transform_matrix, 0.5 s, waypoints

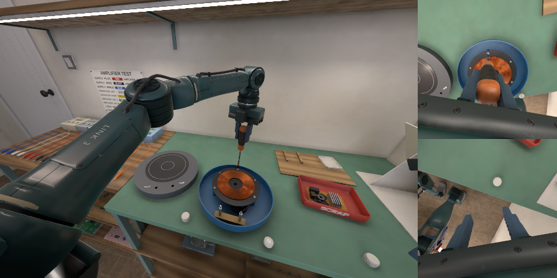R 367 -310 175, -1 -1 -100, 64 -77 0, 54. L 586 76 216, -1 1 -100, -33 -94 -1, 29. Base. Camera 114 32 481, 80 30 -51, 35 -94 0
right matrix: 0.772 0.636 -0.009 0.367 0.636 -0.772 -0.007 -0.310 -0.012 0.000 -1.000 0.175; gripper: 0.054
left matrix: 0.944 -0.329 -0.005 0.586 -0.329 -0.944 0.008 0.076 -0.008 -0.006 -1.000 0.216; gripper: 0.029
base: 0.000 0.000 0.000

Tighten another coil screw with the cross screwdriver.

right matrix: 0.772 0.636 -0.010 0.367 0.636 -0.772 -0.007 -0.310 -0.012 -0.001 -1.000 0.175
left matrix: 0.666 0.746 -0.007 0.587 0.746 -0.666 0.011 0.072 0.003 -0.013 -1.000 0.217; gripper: 0.000
